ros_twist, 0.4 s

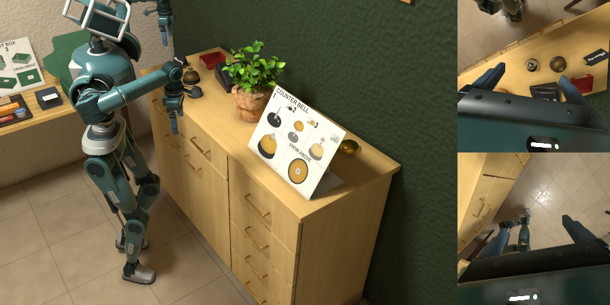R 400 -317 281, 0 0 -100, 0 -100 0, 110. L 244 339 323, 0 0 -100, 0 100 0, 110. Base. Camera 719 -1708 1223, -7 79 -61, 100 7 -3

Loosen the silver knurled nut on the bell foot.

right_twist: {linear: {x: 0.000, y: 0.000, z: 0.000}, angular: {x: 0.00, y: 0.00, z: 0.00}}
right_gripper: {position: 0.110}
left_twist: {linear: {x: 0.000, y: 0.000, z: 0.000}, angular: {x: 0.00, y: 0.00, z: 0.00}}
left_gripper: {position: 0.110}
cmd_vel: {linear: {x: 0.122, y: 0.048}, angular: {z: -0.327}}
